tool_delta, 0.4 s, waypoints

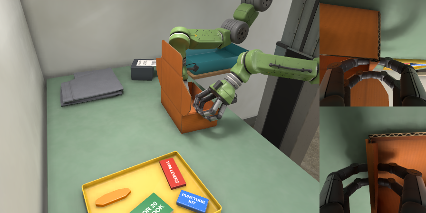R 77 516 890, 0 100 0, 31 0 -95, 13, tips 19 -12 126, 18 17 128, -18 18 128, -18 -11 130. L 140 472 676, -68 69 -25, 39 4 -92, 5, tips 18 8 129, 18 -13 128, -18 -7 130, -18 3 130. Base. Camera 540, 0 54 84, 100 0 0

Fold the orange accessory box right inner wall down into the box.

R498500487500478500498t500501498i500499500m500500499r500503497 L505501503500501499495t500489493i500515490m500522486r500480486 B500500500
